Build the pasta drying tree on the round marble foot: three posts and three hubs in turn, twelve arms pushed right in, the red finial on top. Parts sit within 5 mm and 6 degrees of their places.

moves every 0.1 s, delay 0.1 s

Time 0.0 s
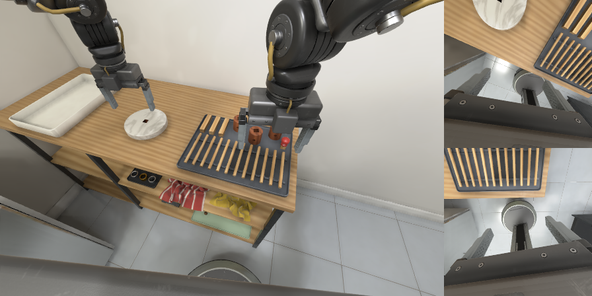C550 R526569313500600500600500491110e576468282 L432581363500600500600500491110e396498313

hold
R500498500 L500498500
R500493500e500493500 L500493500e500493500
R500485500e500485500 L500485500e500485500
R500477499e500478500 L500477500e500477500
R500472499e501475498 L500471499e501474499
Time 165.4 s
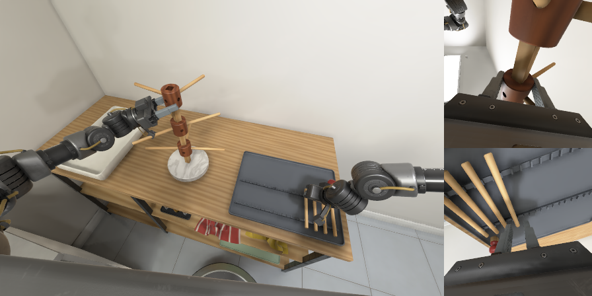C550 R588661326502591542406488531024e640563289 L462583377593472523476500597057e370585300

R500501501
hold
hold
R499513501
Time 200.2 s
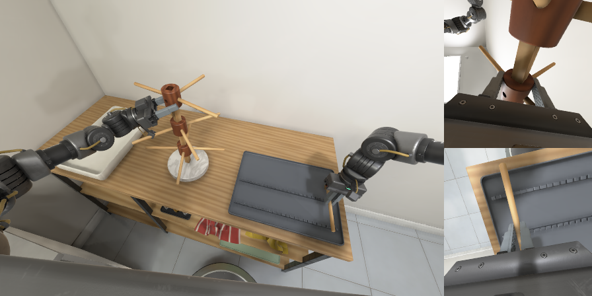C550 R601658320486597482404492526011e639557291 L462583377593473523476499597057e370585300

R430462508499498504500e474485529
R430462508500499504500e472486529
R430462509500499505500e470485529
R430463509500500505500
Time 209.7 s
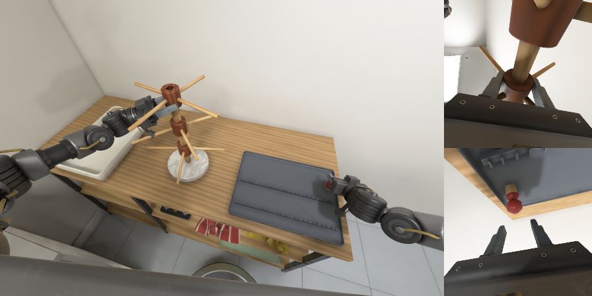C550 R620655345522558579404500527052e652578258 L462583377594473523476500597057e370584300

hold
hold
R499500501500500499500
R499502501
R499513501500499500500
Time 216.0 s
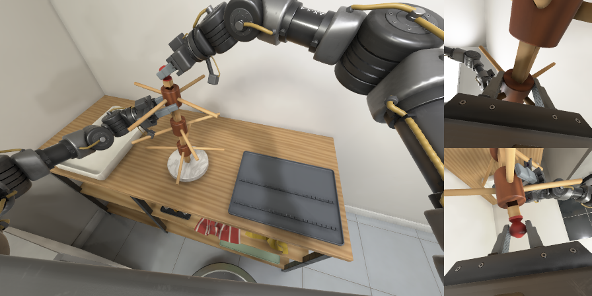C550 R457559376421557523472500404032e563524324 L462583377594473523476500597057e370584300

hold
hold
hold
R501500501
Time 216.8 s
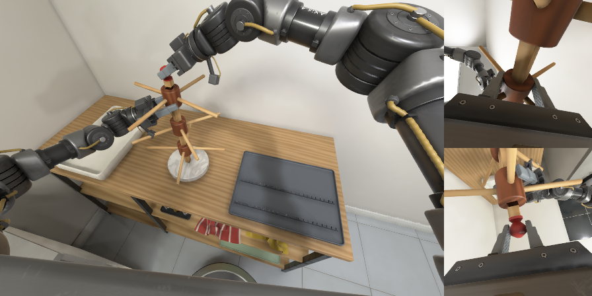C550 R457559377421557523472500404032e564524324 L462583377593473523476500597057e370584300

R499504501500498501500
R499508501
R499510501
R500512501
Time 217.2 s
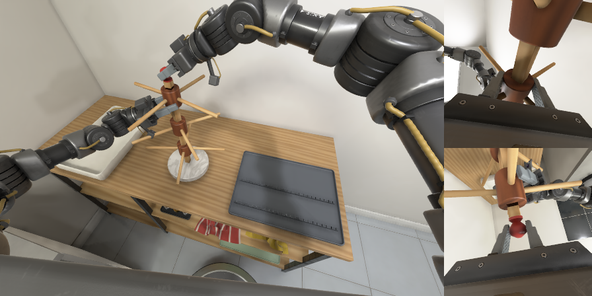C550 R457561377420557522473500404032e564526324 L462583377594473523476500597057e370584300

R500513501
R501513501
R500511501
R500507501
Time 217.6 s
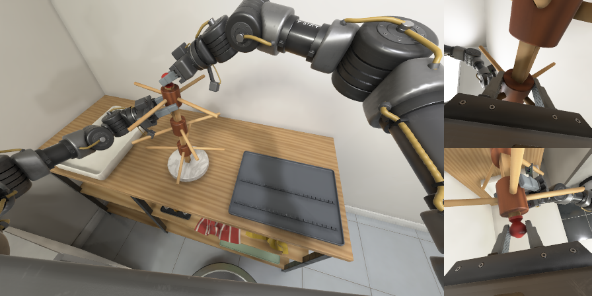C550 R457565377420556522473500404032e564529325 L462583377594473523476500597057e370584300

hold
hold
R500502500499500500520
hold
hold
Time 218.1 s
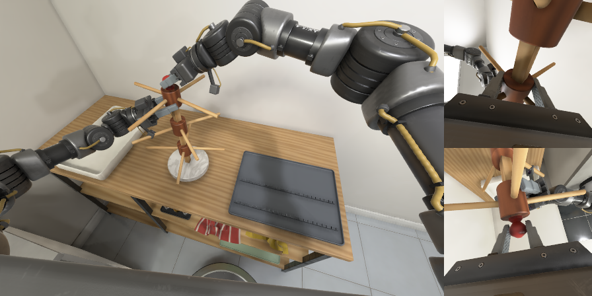C550 R457567377420556522473500404032e564530325 L462583377594473523476500597057e370584300

hold
hold
hold
hold
R500500501
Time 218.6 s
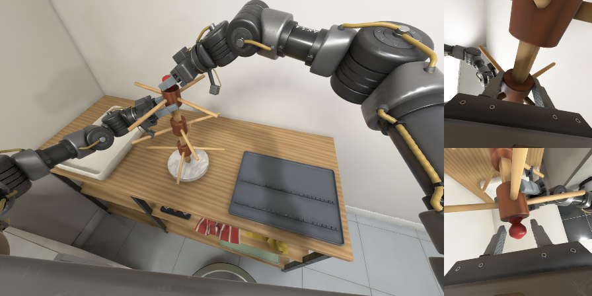C550 R457567377420556521473499404052e564530325 L462583377594473523476500597057e370584300

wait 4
R499500501
hold
hold
hold
L500502501500499500500
L500501501
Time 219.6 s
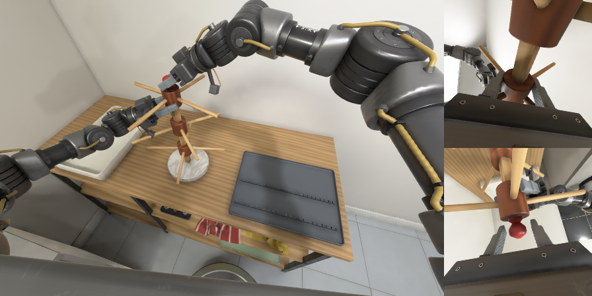C550 R457567377420556521473499404052e564530325 L462583377593473523476500597057e370584300

L500500501500499499500
L500501500500499500517
hold
R500500499
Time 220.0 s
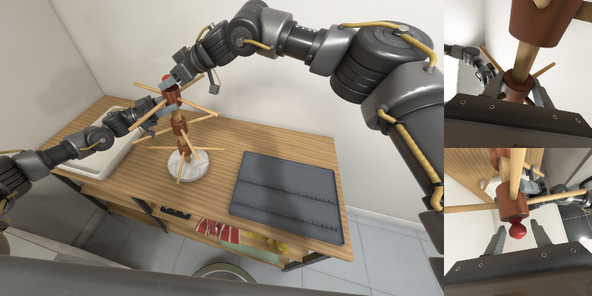C550 R457567377420556521473499404052e564530325 L462583377593472524475500597064e370585299

L500499500
hold
hold
hold
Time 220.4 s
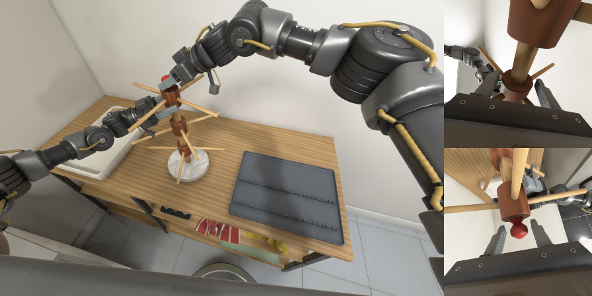C550 R457567376420556521473499404052e564530325 L462583377593472524475500597074e370584299

hold
R500500500
hold
L500499499
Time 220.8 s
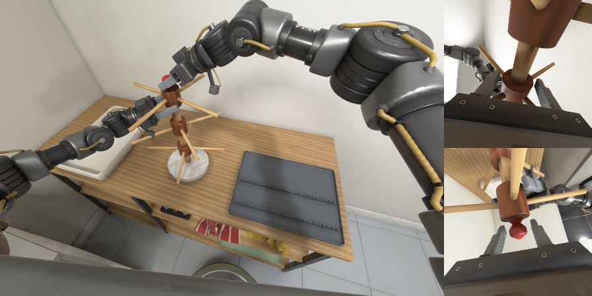C550 R457567377420556521473499404052e564530325 L462583377593472524475500597074e370584299

hold
hold
hold
hold
hold
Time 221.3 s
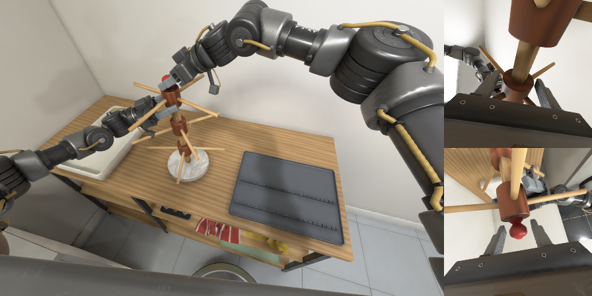C550 R457567377420556521473499404052e564530325 L462583377593472524475500597074e370584299

hold
R505493499 L493502497
R511485497 L483504495
R522470494 L465509490
R531461490 L451510487
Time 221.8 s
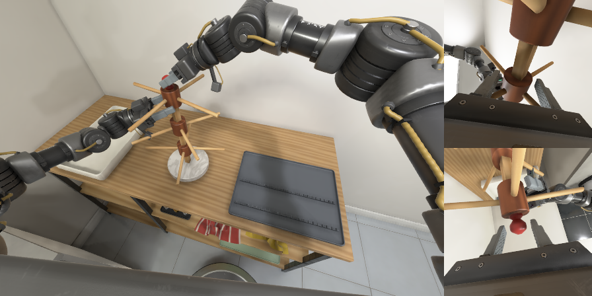C550 R459564376420556521473499404052e566528324 L458584375593473524475500597074e368584298

R544464487501499499500 L440508486
R552476484 L438503486
R559489484 L439501486500499500500
R560494485e558497485 L440500485
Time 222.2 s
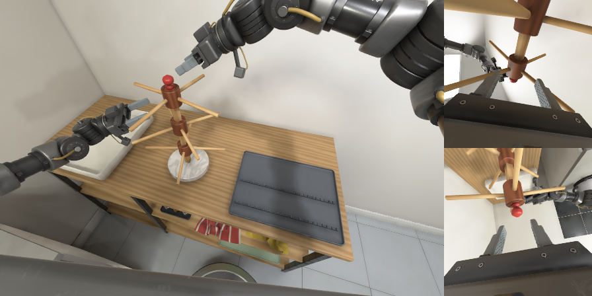C550 R476552371421557522474500403052e581521322 L436587371593473525474500597074e361582288

R551500487499500500500e550500485 L440500483
R538503490 L441500481500501499500
R519504494499500500500 L450500484
R507502498 L461499489501501499500
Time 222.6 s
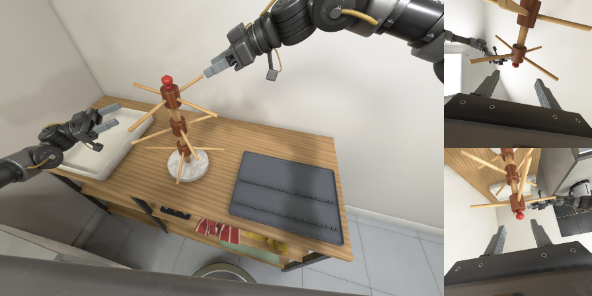C550 R493552367420557522473500404052e599521316 L413587364593473525474500597074e354580279

L479499495
L492499499
L501499500500501500500
hold
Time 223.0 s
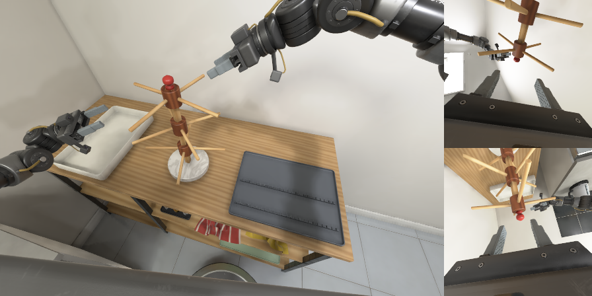C550 R495552366420557521473499404052e602521315 L406587362593472525474500597074e354581275

hold
hold
L499500500
R499500499
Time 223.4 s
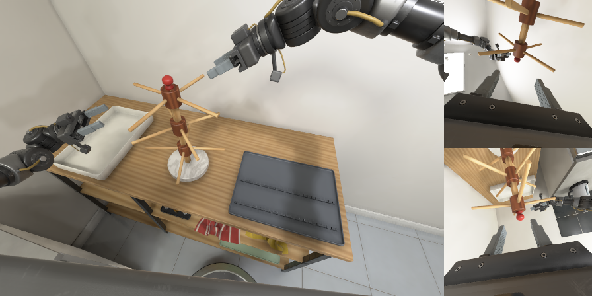C550 R494552366420557521473499404052e601521316 L406587362593472524475500597074e354581276

hold
hold
hold
hold
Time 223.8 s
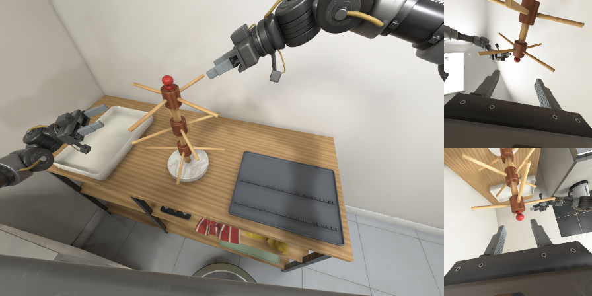C550 R494552366420557521474499404052e601521316 L406587362593472524475500597074e354581276

hold
hold
hold
hold
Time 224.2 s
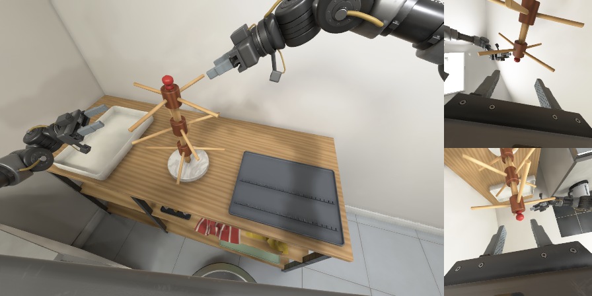C550 R494552366420557521474499404052e601521316 L406587362593472524475500597074e354581276

hold
hold
hold
hold
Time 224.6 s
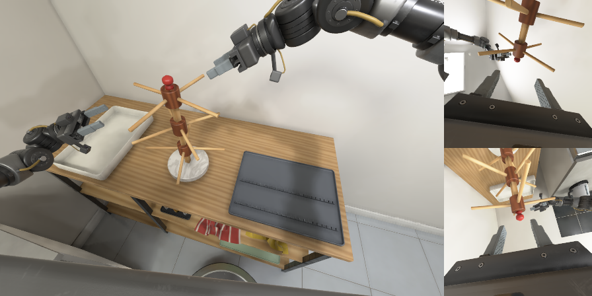C550 R494552366420557521474499404052e601521316 L406587362593472524475500597074e354581276

done
